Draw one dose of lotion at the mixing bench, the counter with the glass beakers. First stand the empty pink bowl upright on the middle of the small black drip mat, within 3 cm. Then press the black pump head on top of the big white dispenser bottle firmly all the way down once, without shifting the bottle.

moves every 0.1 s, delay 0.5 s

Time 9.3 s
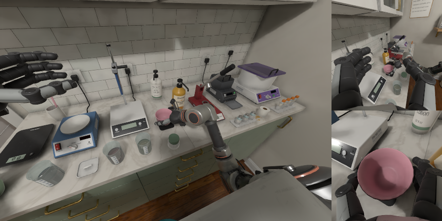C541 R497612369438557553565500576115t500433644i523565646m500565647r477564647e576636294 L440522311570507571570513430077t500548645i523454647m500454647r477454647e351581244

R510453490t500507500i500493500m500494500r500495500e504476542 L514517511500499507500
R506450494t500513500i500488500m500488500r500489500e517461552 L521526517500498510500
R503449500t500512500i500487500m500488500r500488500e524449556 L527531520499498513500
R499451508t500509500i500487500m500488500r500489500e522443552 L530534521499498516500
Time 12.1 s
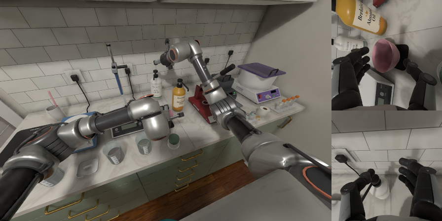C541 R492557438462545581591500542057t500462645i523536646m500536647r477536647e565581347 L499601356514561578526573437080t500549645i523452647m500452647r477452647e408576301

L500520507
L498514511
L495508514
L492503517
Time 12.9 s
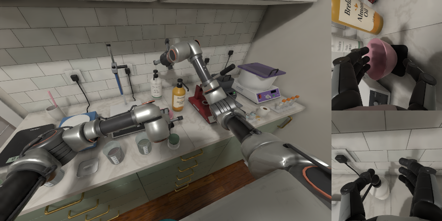C541 R492557438462545581591500542057t500462645i523536646m500536647r477536647e565581347 L499610360514561578527573437079t500548645i523452647m500452647r477452647e408579300

L492502520t500505501
R500501501 L492503519t500505500
L493503516
L495503511
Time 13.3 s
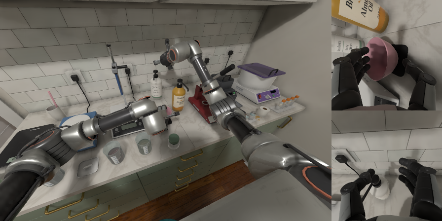C541 R492557438462545581591500542057t500462645i523536646m500536647r477536647e565581347 L496610368514562577527573437078t500547645i523452647m500452647r477452647e407579299

Lt500505500
hold
hold
L497503506
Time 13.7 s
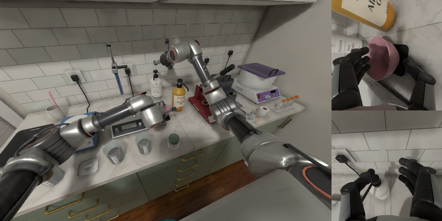C541 R492557438462545581591500542057t500462645i523536646m500536647r477536647e565581347 L493610376515562577527573437079t500548645i523452647m500452647r477452647e407578300

L496502510
L495502514t500505500
L495503516t500505499
L494503517
L494503517
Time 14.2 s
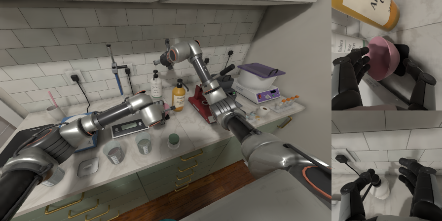C541 R492557438462545581591500542057t500462645i523536646m500536647r477536647e565581347 L492610377515562577527573437079t500549645i523452647m500452647r477452647e406577300

L494503517
L494503517t500503500e503503500
L494503517
L494503516
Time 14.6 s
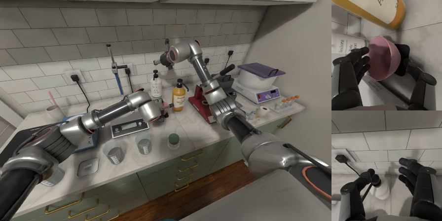C541 R492557438462545581591500542057t500462645i523536646m500536647r477536647e565581347 L490610384515562577527573437081t500551645i523452647m500452647r477452647e407576301

L494503516
L494503516t500502501
L495503515
L495503512t500501501
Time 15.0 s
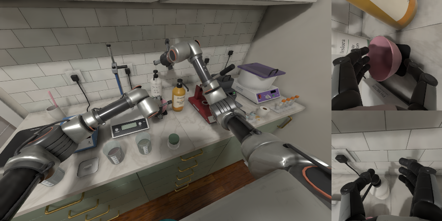C541 R492557438463545581591500542057t500462645i523536646m500536647r477536647e565581347 L488610389515562577527572437081t500551644i523452647m500452647r477452647e408576301

L497503507
L498503504
Lt500502500
hold
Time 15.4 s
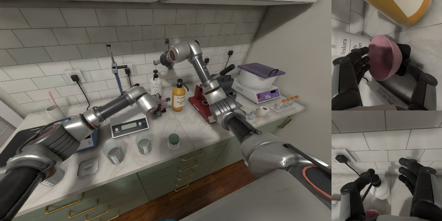C541 R492557438463545581591500542057t500462645i523536646m500536647r477536647e565581347 L486610395515562577527573437081t500551645i523452647m500452647r477452647e410575301

L499502501t500506500i500496500m500496500r500496500
L500497496500499500500t500513500i500491500m500491500r500491500
R500502501 L500492490499497500500t500516499i500491500m500491500r500491500
R500507500 L493489486497494501500t500515498
